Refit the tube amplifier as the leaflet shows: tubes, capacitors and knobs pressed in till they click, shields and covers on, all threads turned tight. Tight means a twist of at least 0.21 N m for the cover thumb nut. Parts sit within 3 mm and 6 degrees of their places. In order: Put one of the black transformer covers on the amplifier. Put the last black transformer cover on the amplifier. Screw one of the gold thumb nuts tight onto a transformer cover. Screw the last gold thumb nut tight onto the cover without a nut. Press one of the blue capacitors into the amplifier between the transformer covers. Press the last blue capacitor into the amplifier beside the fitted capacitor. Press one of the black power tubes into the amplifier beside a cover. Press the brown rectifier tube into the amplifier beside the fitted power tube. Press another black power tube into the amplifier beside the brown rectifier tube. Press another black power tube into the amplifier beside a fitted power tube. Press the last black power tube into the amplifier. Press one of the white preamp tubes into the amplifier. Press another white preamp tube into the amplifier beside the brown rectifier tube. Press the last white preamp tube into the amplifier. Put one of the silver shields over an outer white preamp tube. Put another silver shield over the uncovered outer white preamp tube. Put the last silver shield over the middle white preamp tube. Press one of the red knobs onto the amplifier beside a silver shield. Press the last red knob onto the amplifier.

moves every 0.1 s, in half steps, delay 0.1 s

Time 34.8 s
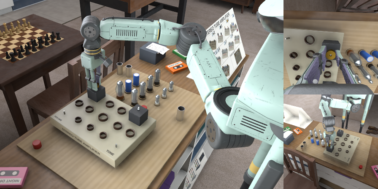C539 R460665472499600500562500579025e551610469

R506502496498618498500
R506502496498618498500
R506502494498618500500e502504502
R506502494498616500500
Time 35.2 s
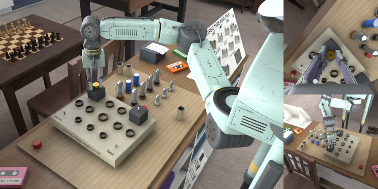C539 R461665473500600501600500508025e551608469

R504502494498616500500
R504502494498614500500e500504502
R502502494498616500500
R502502494498608500500
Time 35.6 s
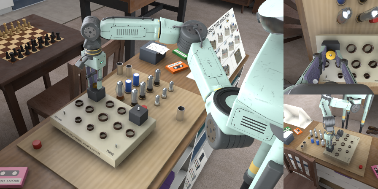C539 R461665472500600501574501432025e551608469

R502502494498570500500
hold
R500502496498506500500
hold
